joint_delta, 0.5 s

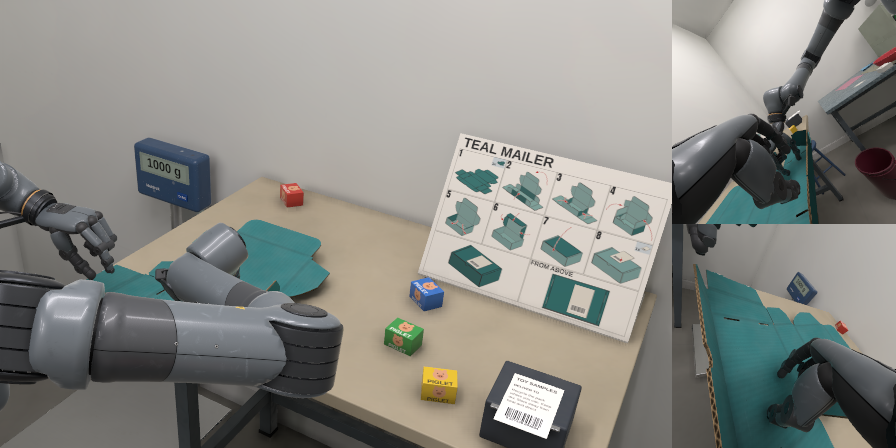R joints 55 62 -74 116 48 -45 39, 556 -78 29, -1 0 -100, 77 64 0, 24, tips 17 18 124, 26 74 125, 6 44 74, -13 41 66. L joints 7 37 -5 123 95 -69 -46, 470 91 116, 9 -54 -83, -15 82 -55, 24, tips 16 -19 123, 26 -74 125, 6 -44 75, -13 -40 67. Torso joints 623. Base. Camera -275 -765 801, 78 41 -48, 49 -87 5

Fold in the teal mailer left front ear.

R477476489466473520497500t500500500i500500500m500500500r500500500 L459459516426566488366501t500501500i500500500m500500500r500500500 B500500500
